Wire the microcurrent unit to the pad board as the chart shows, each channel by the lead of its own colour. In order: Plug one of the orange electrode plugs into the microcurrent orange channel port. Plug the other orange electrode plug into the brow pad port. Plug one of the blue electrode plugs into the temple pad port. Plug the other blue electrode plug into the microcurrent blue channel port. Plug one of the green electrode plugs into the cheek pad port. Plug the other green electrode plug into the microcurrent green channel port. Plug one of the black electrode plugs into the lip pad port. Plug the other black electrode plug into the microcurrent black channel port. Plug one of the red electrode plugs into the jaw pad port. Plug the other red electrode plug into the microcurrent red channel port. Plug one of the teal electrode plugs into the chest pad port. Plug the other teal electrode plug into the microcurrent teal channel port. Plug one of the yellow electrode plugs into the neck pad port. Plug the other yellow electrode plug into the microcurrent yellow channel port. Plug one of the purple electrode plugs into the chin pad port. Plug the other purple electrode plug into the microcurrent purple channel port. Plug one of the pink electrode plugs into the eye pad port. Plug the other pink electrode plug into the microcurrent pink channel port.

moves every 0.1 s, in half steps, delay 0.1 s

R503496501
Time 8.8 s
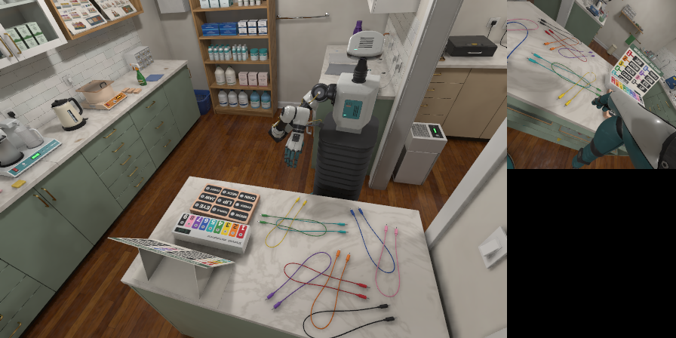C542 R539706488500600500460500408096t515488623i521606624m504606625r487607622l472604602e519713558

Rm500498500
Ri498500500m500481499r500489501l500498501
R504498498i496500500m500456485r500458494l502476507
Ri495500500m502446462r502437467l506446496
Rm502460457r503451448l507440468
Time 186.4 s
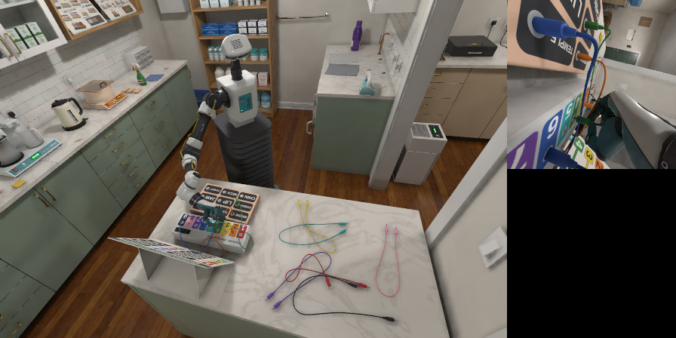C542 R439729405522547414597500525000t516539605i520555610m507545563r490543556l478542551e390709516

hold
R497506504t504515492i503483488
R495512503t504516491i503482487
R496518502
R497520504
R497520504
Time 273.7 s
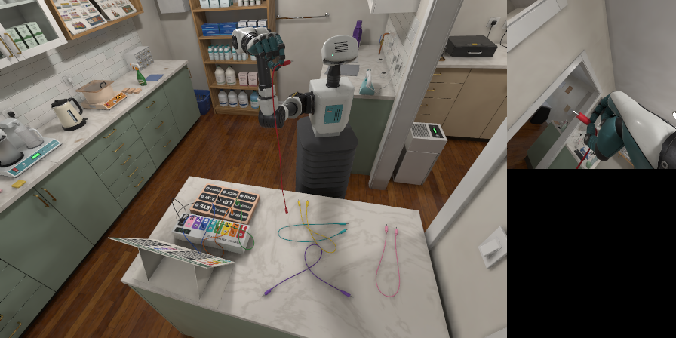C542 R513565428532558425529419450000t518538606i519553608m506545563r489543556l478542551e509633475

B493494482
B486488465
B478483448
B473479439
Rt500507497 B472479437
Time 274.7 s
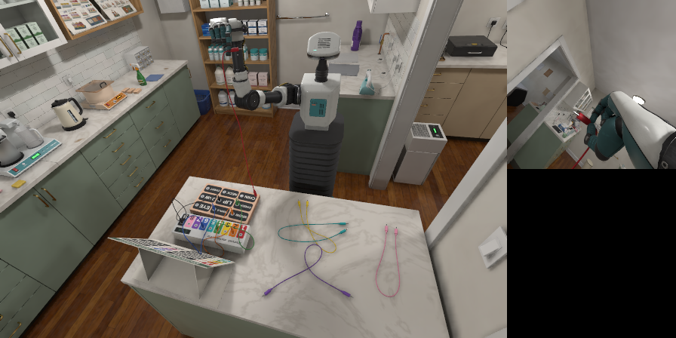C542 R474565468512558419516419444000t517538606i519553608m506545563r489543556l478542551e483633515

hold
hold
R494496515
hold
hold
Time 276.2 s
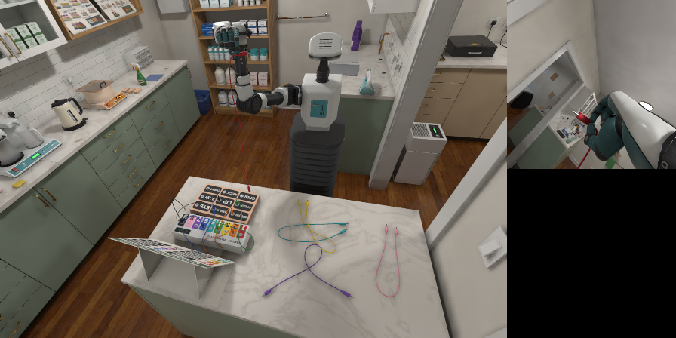C542 R485568460518557420526419448000t517538606i519553608m506545563r489543556l478542551e486637511

R603534450491466512500
R600542454491466509500t501507497i502493496
R599548457491466509500t501508496i502491495
R593558458490466508500t501507496i501493495
R583568456488466507500t500506497i499494496
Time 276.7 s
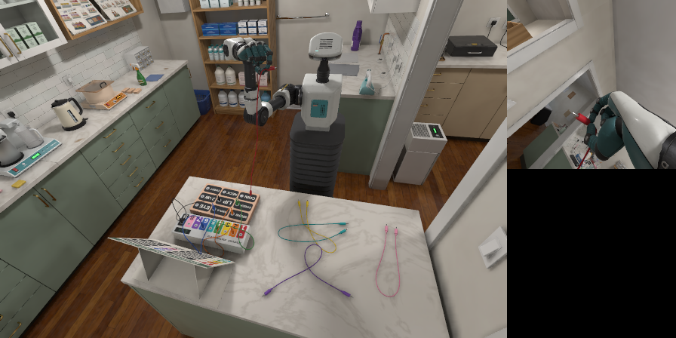C542 R509579449535553423545418464000t518538606i521553608m506545563r489543556l478542551e493650503

R562584455487470505500t501507497i500493496
R536594453489476504500
R502598453491486505500t501508496i502492495
R472598454492496507500t501506497i501494496
R446592461495506507500
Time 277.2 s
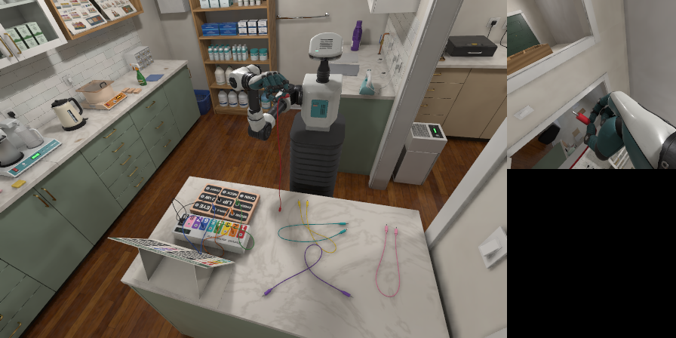C542 R516601437545548425553418479000t518538606i521553608m506545563r489543556l478542551e493670503

R433586466497510511500
R424578474500514512500
R418576476502516512500
R413570484502518512500
R409566489502520512500
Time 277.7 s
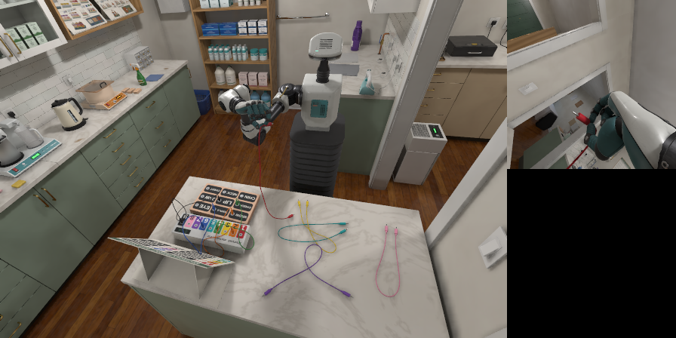C542 R496621430532551420558423473000t518538606i520553608m506545563r489543556l478542551e484680512

R408564494503520514500
R408562498504520516500
R408562503504520516500
R409566505504520516500
R411568508505520518500
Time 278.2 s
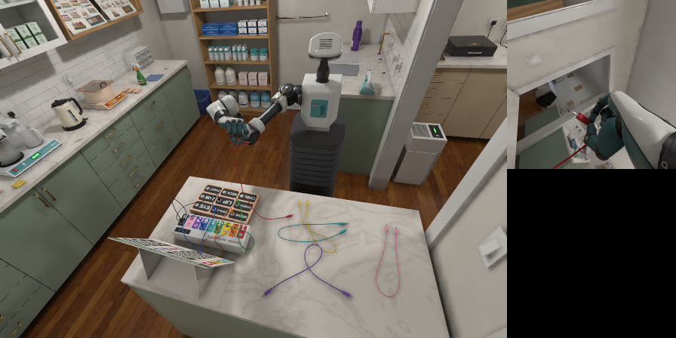C542 R473637429512556418561431462000t518538606i520553608m506545563r489543556l478542551e476685522

R416564510505518518500
R447542507
hold
R501498502
hold
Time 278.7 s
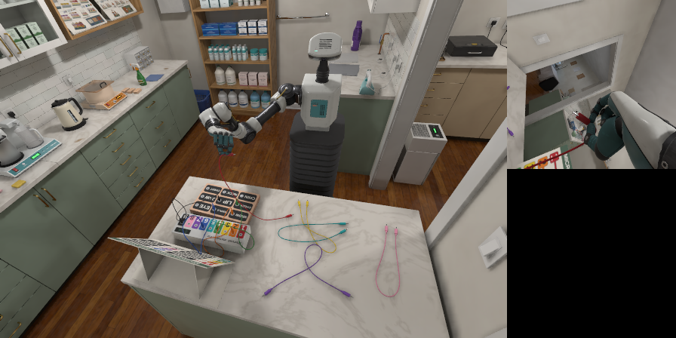C542 R460647430502559419563437455000t518538606i520553608m506545563r489543556l478542551e473687527

hold
hold
hold
R499500503501502502500
R472524507504506507500
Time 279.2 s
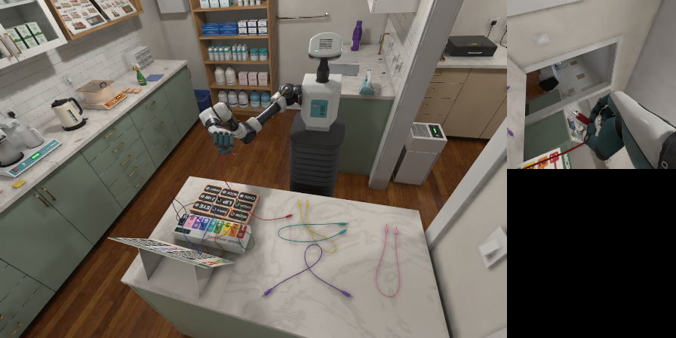C542 R460647430501559419563437455000t518538606i520553608m506545563r489543556l478542551e473687527

R441552512505512513500
R418572518507514517500
R416578521506514519500
R421580523507514521500
R427580524509514520500
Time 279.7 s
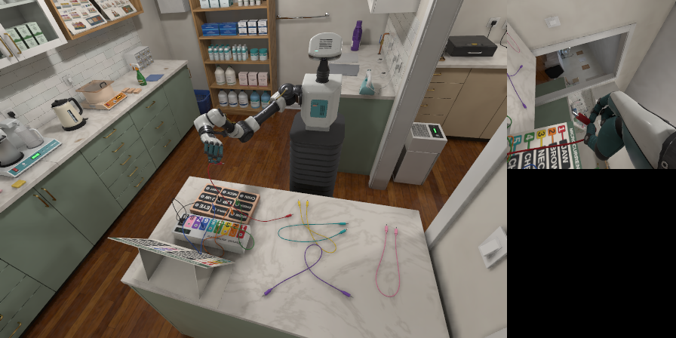C542 R442663434485562423566448446000t518538606i520553608m506545563r489543556l478542551e468690536

R428584526509512520500
R430584530509510520500
R432588531509510520500
R436588533512510521500
R441594535512508521500
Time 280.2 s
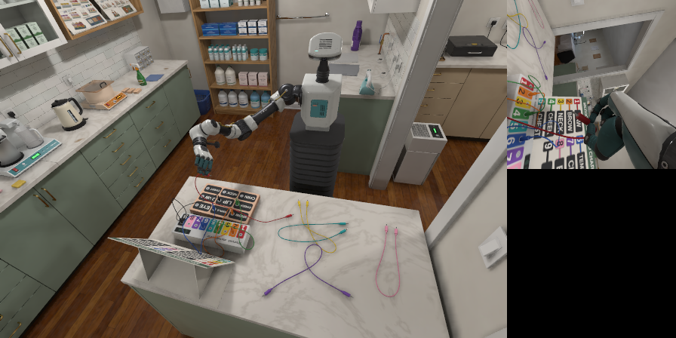C542 R422687441467564430568465436000t518538606i520553608m506545563r489543556l478542551e466694545

R444594535512508521500
R450596537512506521500
R452596538512506521500
R457598542513504520500
R462600544513504520500
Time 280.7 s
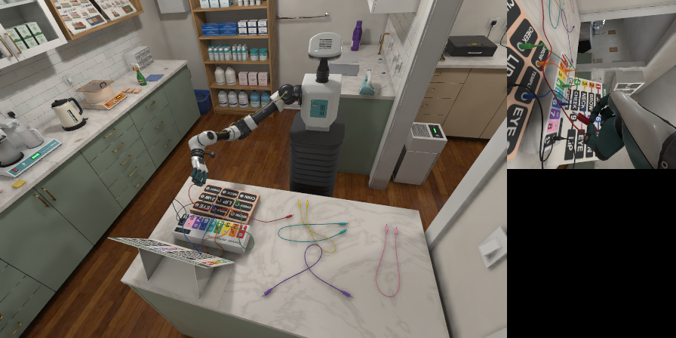C542 R410709449454563437569481430000t518538606i520553608m506545563r489543556l478542551e465698553

R468602545513502520500
R472600545512502518500
R478584539511502517500
R485560531509500511500
R495536519507500508500
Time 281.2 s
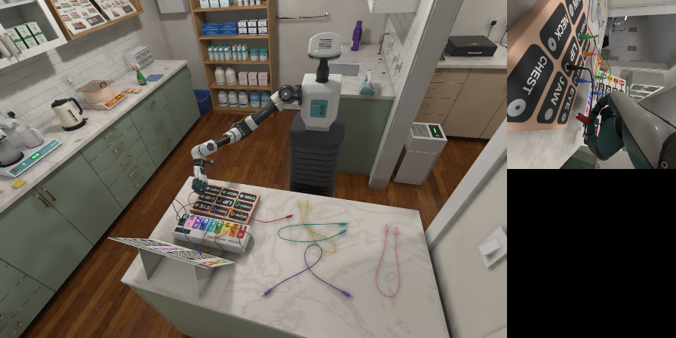C542 R403731458445562444570498429000t518538606i520553608m506545563r489543556l478542551e467703558

R500518512
R503506505
hold
hold
hold
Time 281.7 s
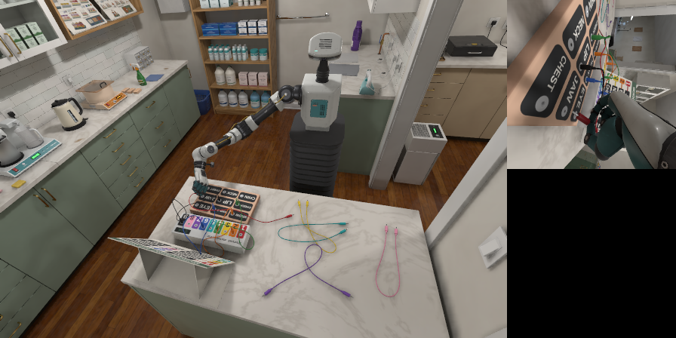C542 R402734460444562445570500429000t518538606i520553608m506545563r489543556l478542551e467703559

R501500506498500501500
R500504509497500504500
R499506510
R501504506
R501506502
R503508496
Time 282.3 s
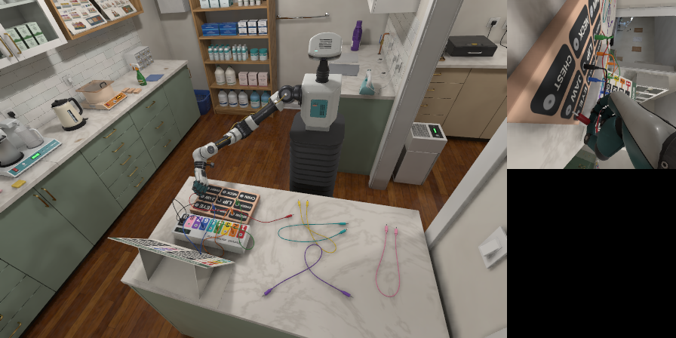C542 R401735461443560444570500429000t518538606i520553608m506545563r489543556l478542551e467704560

R501508493
R503508494
R503506496
R502502499
hold
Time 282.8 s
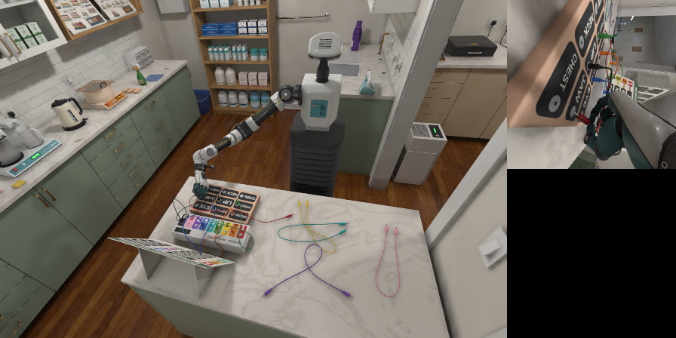C542 R401738459443560444570500429000t518538606i520553608m506545563r489543556l478542551e468704557

hold
R504496503
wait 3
R504498503
R505500504
R508500507498500501500
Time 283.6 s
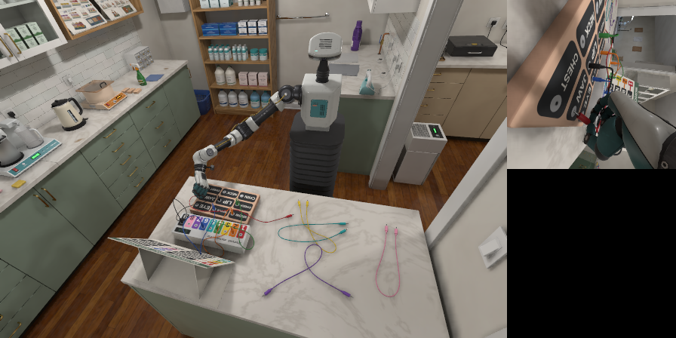C542 R401739459443560444570500429000t518538606i520553608m506545563r489543556l478542551e468704557

R513494511496500505500i500493496
R516492516494500506500t501508496i500492495
R520492519493500508500t501509495i501490494
R520494519491500509500t502511494i502489493
R522498520491500509500t502512493i502488492
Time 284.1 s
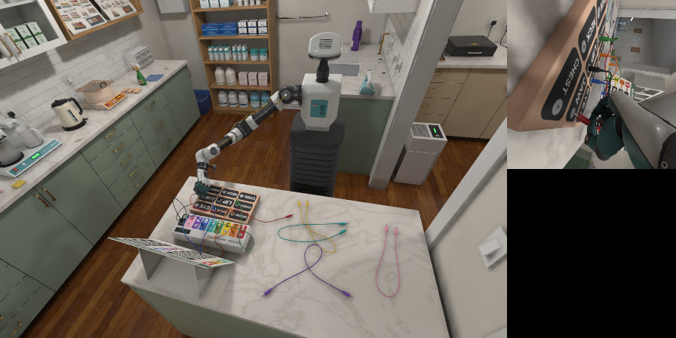C542 R403736462439554441570500428000t517538607i521554609m506545563r489543556l478542551e467705566

R522504522492498507500t502513492i501486491
R522506524492498507500
R520504519494500506500
R517502514496500505500
hold
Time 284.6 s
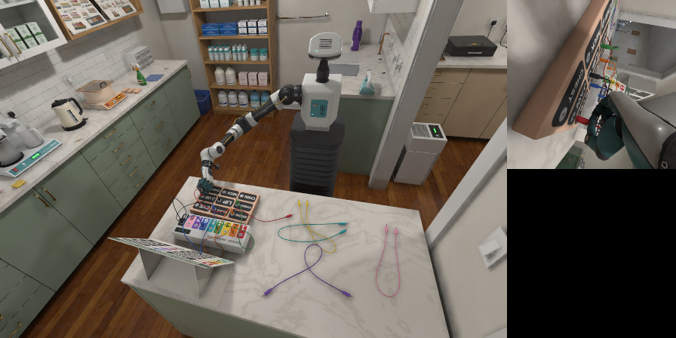C542 R407736465437547438570500428000t517538607i519554610m506545563r489543556l478542551e466705576

hold
hold
hold
hold
R505500502t503517489i504483487
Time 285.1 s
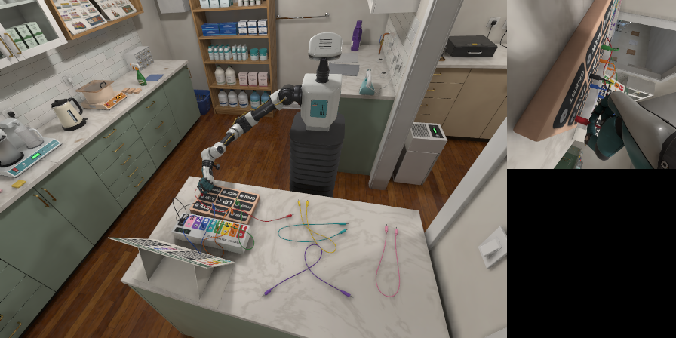C542 R407736466437546438570500429000t517538607i519554610m506545563r489543556l478542551e466705577

R504508500i504482487
R504514500t503518489
R504520500
R505520502
R504520503
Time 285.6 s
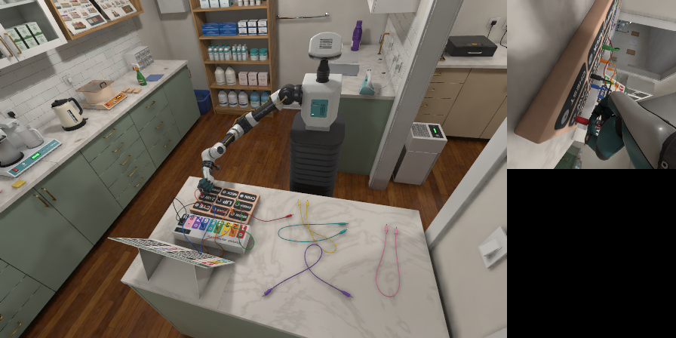C542 R407737465436545437570500429000t517539607i519554610m506545563r489543556l478542551e467705575

R504520503
R504522503
hold
hold
R504502500502500499500i504482486
R505506502t503512492i503487490m500500502r500500502l500499501
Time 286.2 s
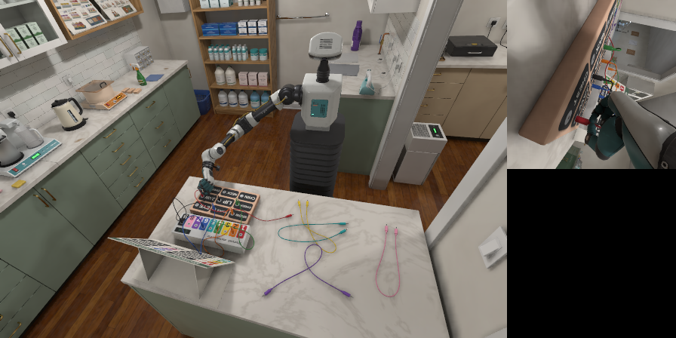C542 R407738465436545437570500429000t517539607i519554610m506545563r489543556l478542551e467706575

R505504502502500499500t502502497i501498495m500500505r500499503l501498505
R506502503t501494501i500506498m500498508r501498508l501497506
Rt501493501i499507498m500499508r500499505l501499506
R506498503t501492501i499508500
Rt500496500i499504501r500500502l500500503
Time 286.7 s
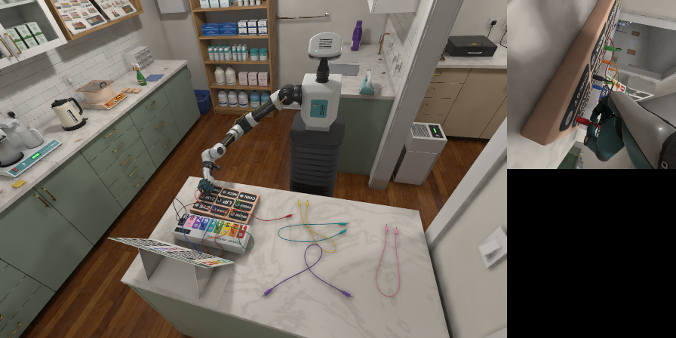C542 R407739466437546438570500429003t518533607i518560607m506543572r490541563l479539558e467706576

Rt500500499i500500501m500500502
R504494500r500500502
Rt500501500r500500502
Rr500499501
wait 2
R504496500
hold
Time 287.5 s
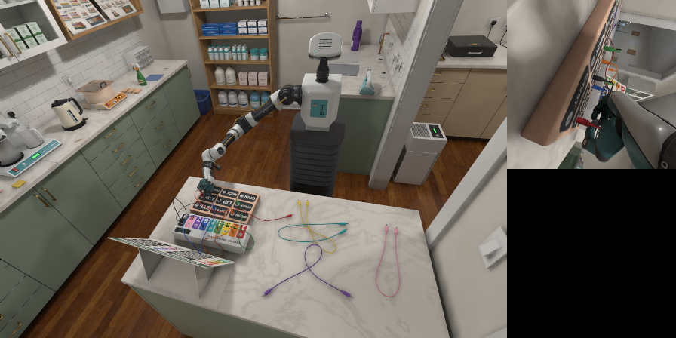C542 R407738466437546438570500429005t518532607i518562608m506543574r490540566l478539560e467706576

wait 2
R513480511
R526462522
R538434532
R548418526497498499500
R556410494497492495500
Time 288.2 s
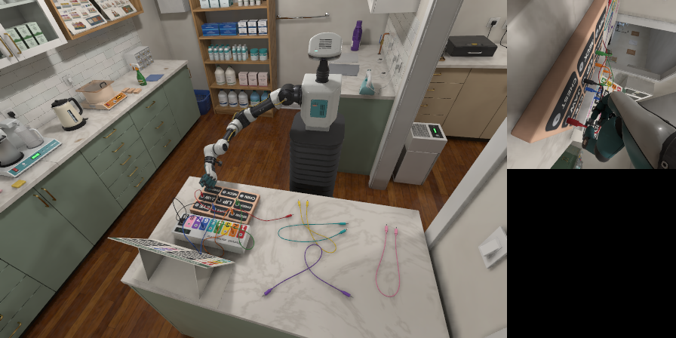C542 R414726470437546437571499429005t518532607i518562608m506543574r490540566l478539560e462695587

R564418458497490486500
R574440436503490476500
R590464432508492468500
R600488433514494467500
R604498436517500468500
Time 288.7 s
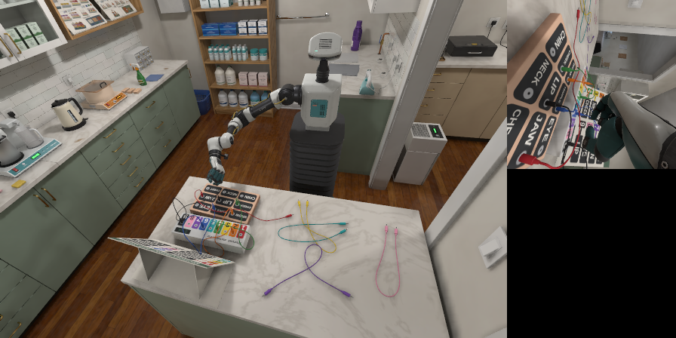C542 R434718456453561436574487433005t518532607i518562608m506543574r490540566l478539560e465702577

R606504435519506471500
R606506435520510475500
R605506438521516477500
R603504438521522479500
R604504445521526479500
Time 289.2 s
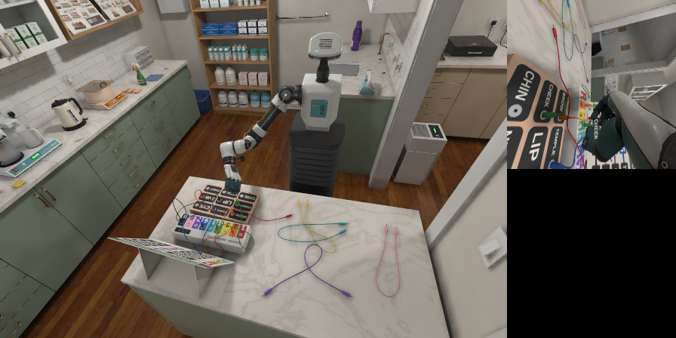C542 R456720444460578451564485424005t518532607i518562608m506543574r490540566l478539560e486721549

R606506448521528479500
R607514454522528478500
R608522461522526478500
R609532465523522476500
R607538471522518474500
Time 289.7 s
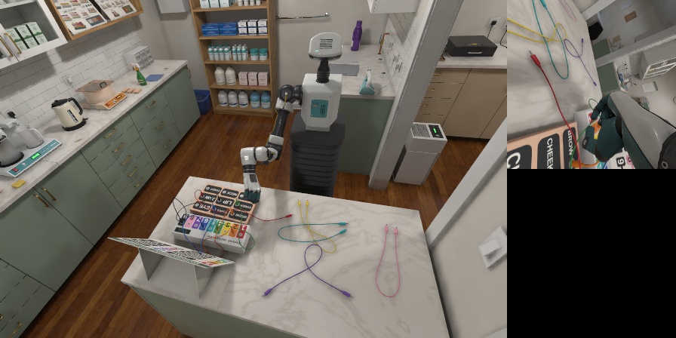C542 R482725434468591474544490411005t518532607i518562608m506543574r490540566l478539560e515724526

R605546474521514472500
R603550480520512471500
R600554483519512469500
R598554487519510469500
R584548490515508473500
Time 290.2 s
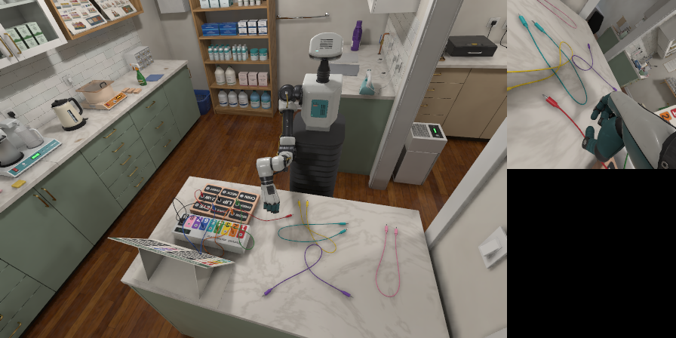C542 R506738429490599493532497405005t518532607i518562608m506543574r490540566l478539560e532722520

R563534495512504480500
R538520499508502489500
R523510501505502493500
hold
hold
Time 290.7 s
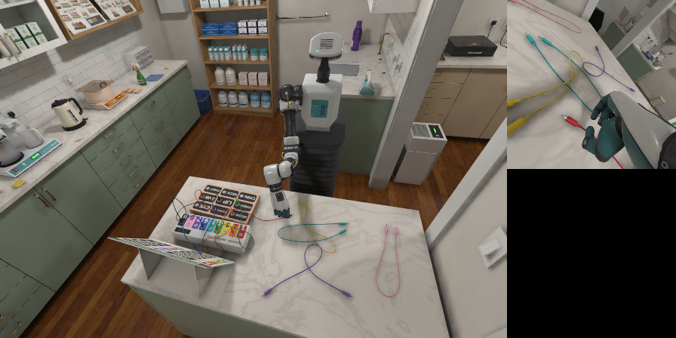C542 R516744429500600501529500404005t518532607i518562608m506543574r490540566l478539560e536722519

hold
R512510505498498501500
R523526508
R523538508
R511534503500498500500
R503522501
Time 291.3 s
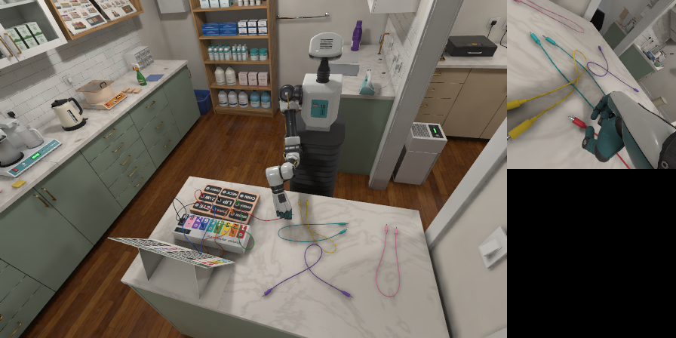C542 R519750430500600500530500405005t518532607i518562608m506543574r490540566l478539560e539724522

hold
R501498502
hold
hold
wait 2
R501498502
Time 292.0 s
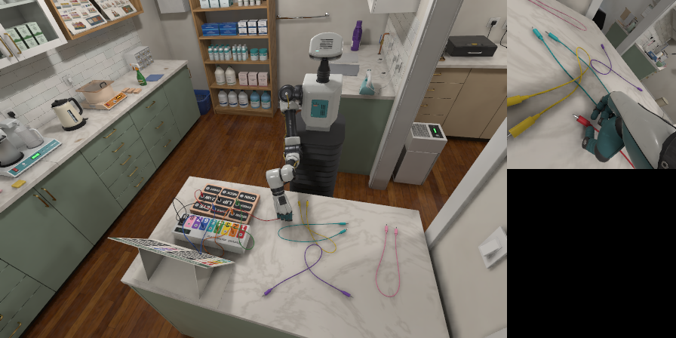C542 R519752430500600500531500405005t518532607i518562608m506543574r490540566l478539560e539724522

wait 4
R503502501
R503506501
R504510503
R504510503
R504510503
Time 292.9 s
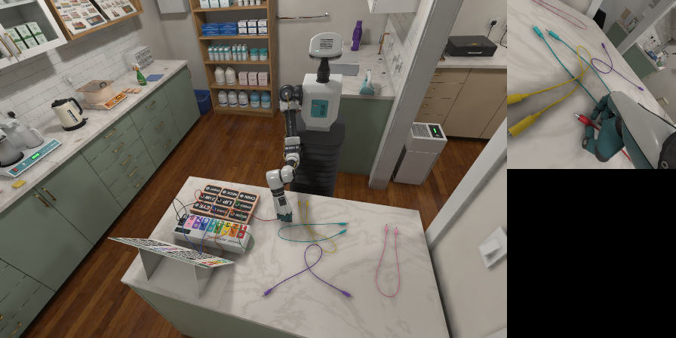C542 R519754430500600500531500405005t518532607i518562608m506543574r490540566l478539560e539725523

R503510501
R503496501
hold
hold
hold
